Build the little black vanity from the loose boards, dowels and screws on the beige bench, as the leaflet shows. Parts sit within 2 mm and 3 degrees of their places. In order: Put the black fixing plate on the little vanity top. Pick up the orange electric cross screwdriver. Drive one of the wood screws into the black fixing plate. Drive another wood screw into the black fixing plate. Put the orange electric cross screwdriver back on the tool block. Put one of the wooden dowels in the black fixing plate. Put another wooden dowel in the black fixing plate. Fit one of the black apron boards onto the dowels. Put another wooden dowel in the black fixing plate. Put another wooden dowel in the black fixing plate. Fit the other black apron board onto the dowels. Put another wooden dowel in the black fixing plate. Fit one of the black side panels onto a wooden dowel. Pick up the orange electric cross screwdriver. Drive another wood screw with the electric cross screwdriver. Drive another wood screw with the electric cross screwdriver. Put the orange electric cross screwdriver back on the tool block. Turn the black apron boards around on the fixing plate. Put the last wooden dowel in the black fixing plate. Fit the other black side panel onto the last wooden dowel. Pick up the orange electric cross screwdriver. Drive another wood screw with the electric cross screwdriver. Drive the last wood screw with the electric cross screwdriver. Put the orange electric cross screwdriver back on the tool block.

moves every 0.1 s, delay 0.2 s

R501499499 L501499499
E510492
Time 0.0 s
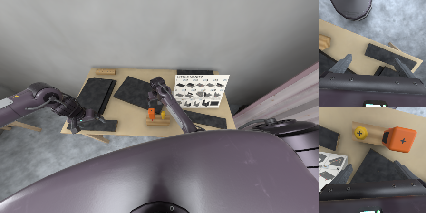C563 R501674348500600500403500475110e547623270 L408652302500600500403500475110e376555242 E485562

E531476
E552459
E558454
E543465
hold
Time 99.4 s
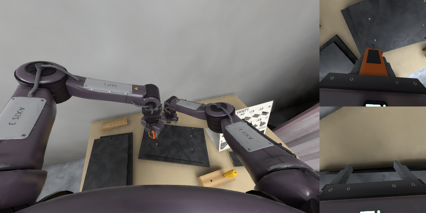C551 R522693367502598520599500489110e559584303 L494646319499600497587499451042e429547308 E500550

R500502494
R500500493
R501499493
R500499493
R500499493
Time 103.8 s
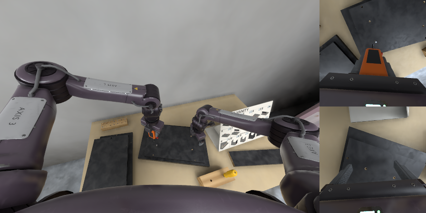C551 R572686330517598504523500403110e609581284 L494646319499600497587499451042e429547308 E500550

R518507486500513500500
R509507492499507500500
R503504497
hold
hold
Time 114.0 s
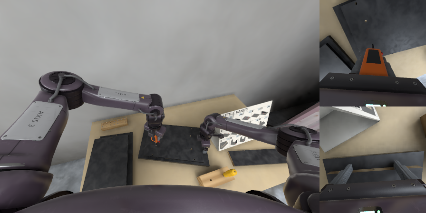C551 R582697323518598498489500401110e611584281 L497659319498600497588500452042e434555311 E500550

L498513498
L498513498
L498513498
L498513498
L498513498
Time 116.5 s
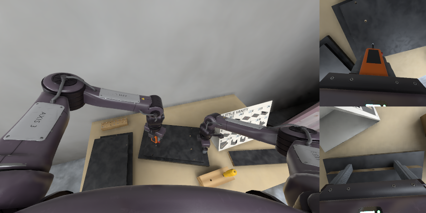C551 R582697323518598498489500401110e611584280 L497661319498600497588500453042e434557310 E500550

L498512498
hold
L498513498
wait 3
R499498500 L498508498
R500494500 L498502498
R501485500500500500500 L498494498
R502477498 L498485498500502500500
R501469496 L497475499
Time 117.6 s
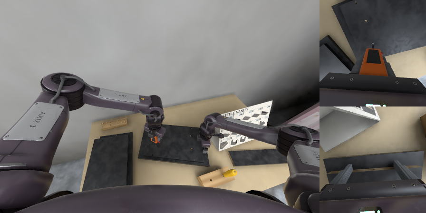C551 R582696323518598498489500401110e612584280 L497661319498600497588500452042e433556310 E500550

R501462495500501500500 L493472500
R504456493500503500500 L481479504
R508454490500504500500 L469487509
R512456487500506500500e515473489 L459495514
R517460483500508499500e515468488 L453499516
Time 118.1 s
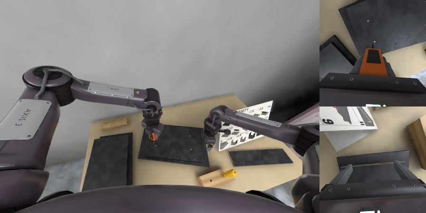C551 R584677321517598498487501401110e618576275 L492650319498600497587500451042e428550308 E500550

R524474476499511499500e516473481 L450501516
R528490471499513500500e515483475 L450501516
R528510472500512500500e512494475 L451501516
R524526476500510500500 L451501516
R519538481500508500500 L450501516
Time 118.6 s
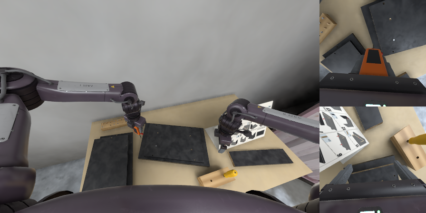C551 R596660310517598495470501405110e628562263 L468650328499600497587500451042e410547300 E500550

R513541487500506500500 L450501517e482497486
R508533491500504500500 L450501517e486497488
R505522494500502500500 L450501516e489499490
R502510496 L450501515e490501491
R500502498 L451500515e492502493
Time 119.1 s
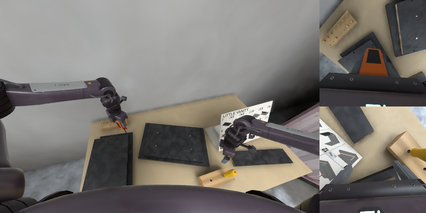C551 R605679301516598492456500410110e629565259 L441651338499600497587500451042e398546292 E500550

L451500516e495506496
L451501516e497509498
L451501516e500508501
L452500516501500500500e502508503
L454500515e506512506
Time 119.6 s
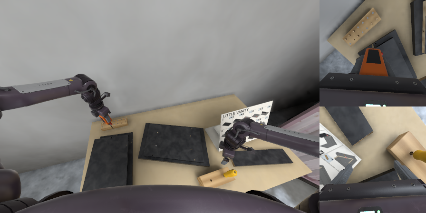C551 R606682300516598492456500410110e630566259 L414652348499600497587500451042e393548287 E500550

L458500513e509510510
Re499503501 L469500510e511506511
L481499506
R501500498500501500500 L492498502
L498497499500500500500
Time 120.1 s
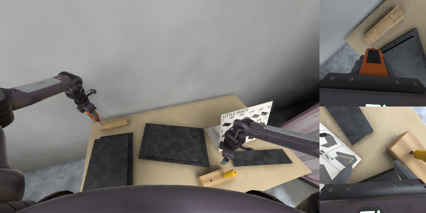C551 R606682301516598492456500410110e630567259 L390654356499600497587499451042e396553290 E500550

hold
hold
hold
hold
L502499498
R501500499
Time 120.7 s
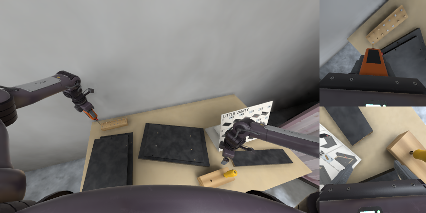C551 R606682300516598492455500411110e630567259 L388653357499600497587499451042e396553291 E500550

L502498498
hold
R500500499
hold
L500500499
L500502499
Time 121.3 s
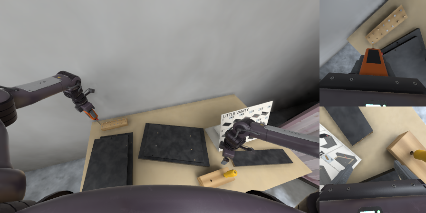C551 R606682300516598492455500411110e630567259 L388654357499600497587499451042e396553291 E500550

L501506498500499500500
L501509498500498500500
L500510498
L500510498500499501500
L501508499
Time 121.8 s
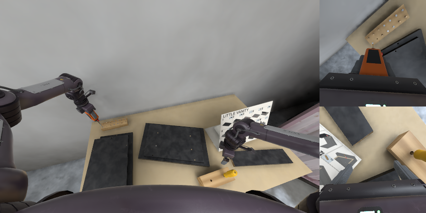C551 R606682300516598492455500411110e630567259 L388658357499600497588499452042e397555291 E500550

L501505499
L500503499
L500504498
hold
L500503498500500500500
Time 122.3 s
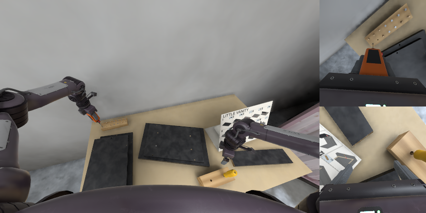C551 R606682301516598492455500411110e629567259 L388661358498600497588500453042e398558293 E500550

L499501498
L499498497
L499494498
L500489499
L500484498
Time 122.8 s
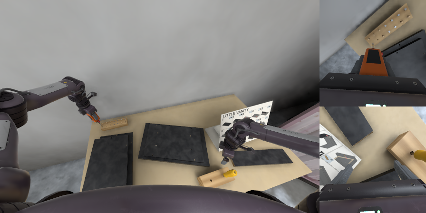C551 R606682301516598492455500411110e629567259 L388661357498600497588500453042e398558292 E500550

L501482498
L501482498
L501483499
L500486499
L500490498
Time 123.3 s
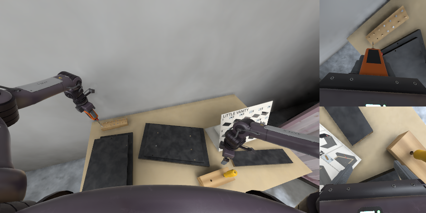C551 R606682300516598492455500411110e630567259 L388654357498600497588500453042e396554291 E500550

L500493498
hold
hold
hold
L508495497
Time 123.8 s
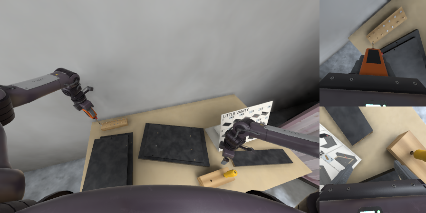C551 R606682300516598492455500411110e630567259 L388650358499600497588500453042e396552290 E500550

L516491496
L526486495
L536481494
L543478494
L546478493
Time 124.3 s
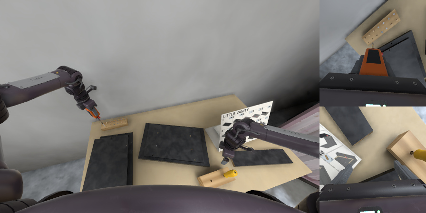C551 R606682300516598492455500411110e630567259 L397646356498600497588500453042e395550289 E500550

L548482493
L548486493e511491509
L548492493
L550496493e517494514
L551498492e519493515
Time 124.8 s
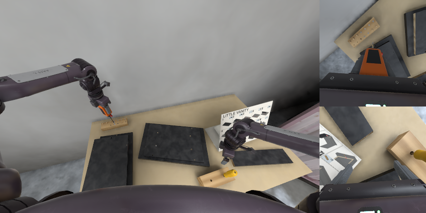C551 R606682300516598492455500411110e629567259 L422637353498600497588500453042e396545289 E500550

L550498492e521496516
L550498493e523500517
L549499493e525501517
L550499492500500499500e529497517
L550499492e532494516
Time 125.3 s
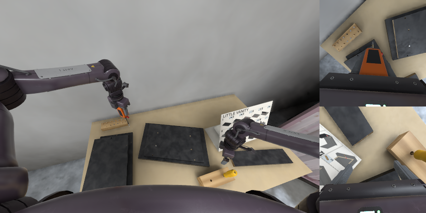C551 R606682300516598492455500411110e629567259 L450637350498600497588500453042e405543297 E500550

L548501493e535498516
L548505493
L547510493
L546513493
L543514493
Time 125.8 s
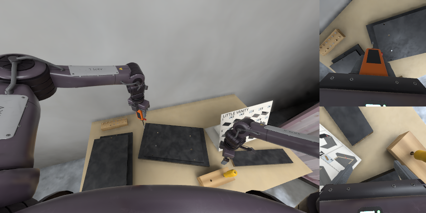C551 R606682300516598492455500411110e629567259 L478639346499600497588500453042e422542305 E500550

L539512494
L528509495
L518505496
L508501498
hold
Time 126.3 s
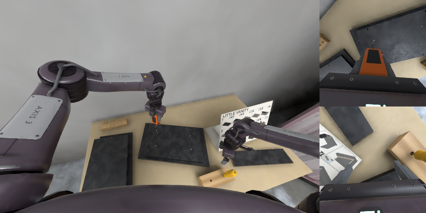C551 R605682300516598492455500411110e628567259 L498646343498600497588500453042e439548310 E500550

hold
hold
hold
hold
L498498498
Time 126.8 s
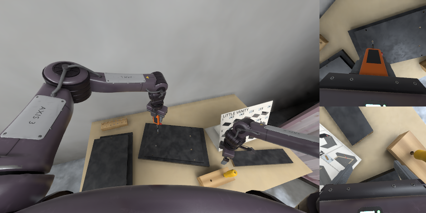C551 R605682300516598492455500411110e629567259 L500647343499600497588500453042e441549310 E500550

hold
hold
L498498499
hold
hold
L499500499
